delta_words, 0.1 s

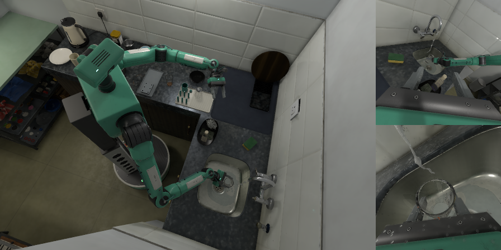R 353 1420 212, 82 53 -21, -40 29 -87, 59. L 244 1049 702, 17 35 -92, -91 -30 -28, 69. Base. Camera 2223, 3 91 42, 100 -4 0

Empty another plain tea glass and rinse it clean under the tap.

R right 34 down 9 near 13 tipnear 5 ccw 3 tipleft 2 close 10 L right 0 B500500500
